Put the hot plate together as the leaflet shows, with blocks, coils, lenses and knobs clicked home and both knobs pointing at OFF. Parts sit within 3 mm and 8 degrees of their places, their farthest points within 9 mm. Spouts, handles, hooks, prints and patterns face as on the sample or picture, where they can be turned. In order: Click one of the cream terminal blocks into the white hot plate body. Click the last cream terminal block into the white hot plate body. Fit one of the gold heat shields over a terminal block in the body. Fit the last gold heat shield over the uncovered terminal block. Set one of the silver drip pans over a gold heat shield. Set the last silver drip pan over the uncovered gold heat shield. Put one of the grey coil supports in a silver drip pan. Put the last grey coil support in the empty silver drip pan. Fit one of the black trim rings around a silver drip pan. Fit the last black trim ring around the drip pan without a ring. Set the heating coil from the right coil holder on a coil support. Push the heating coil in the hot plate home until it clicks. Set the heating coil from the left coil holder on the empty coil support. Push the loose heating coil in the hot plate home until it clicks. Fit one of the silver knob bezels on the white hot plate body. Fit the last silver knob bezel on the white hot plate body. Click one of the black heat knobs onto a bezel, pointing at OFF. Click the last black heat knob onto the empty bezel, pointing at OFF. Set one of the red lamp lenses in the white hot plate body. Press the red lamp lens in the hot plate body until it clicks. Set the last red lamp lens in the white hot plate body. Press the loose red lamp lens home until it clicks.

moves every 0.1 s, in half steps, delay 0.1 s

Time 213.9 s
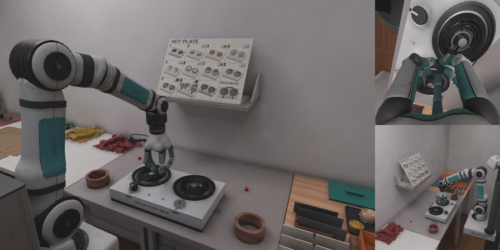C520 R474621460500600501580500560024t500481646i519494646m512516646r488516646l482494646e419517383

R563494400498536499500
R559502405499534497500
R552512417499530497500
R537526439498522499500
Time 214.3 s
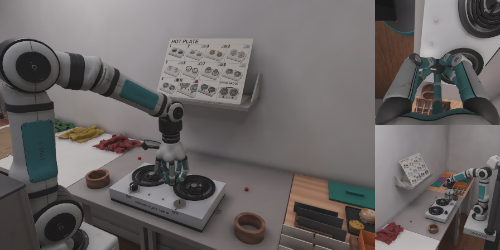C520 R488621439500600501593500536024t500481646i519494646m512516646r488516646l482494646e415516375

R523536460498514499500
R511536481499508497500
R503528492
R499514497
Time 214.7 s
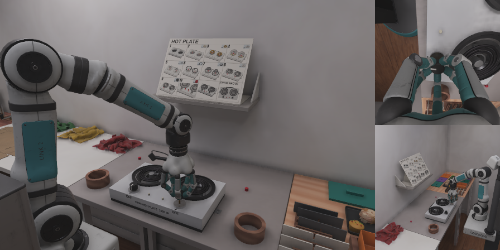C520 R493628431500600500596500527024t500481646i519494646m512516646r488516646l482494646e417516376

Rm482475480
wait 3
R496502500
hold
hold
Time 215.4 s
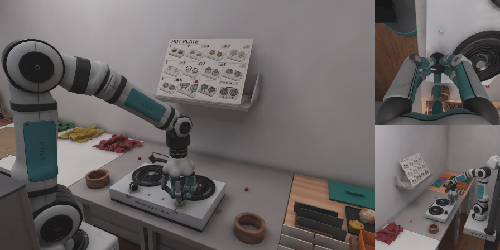C520 R493629431501600500596499527024t500481646i519494646m512516646r488516646l482494646e417516377

hold
hold
hold
R494498500
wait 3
R496506499500498500500
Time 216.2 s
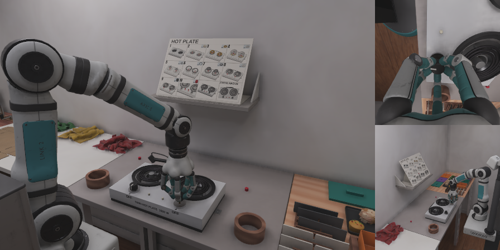C520 R493629431501600500596499527024t500481646i519494646m512516646r488516646l482494646e417516377

R496510499499496502500
R496512500497496501500
R496512500
R496508500
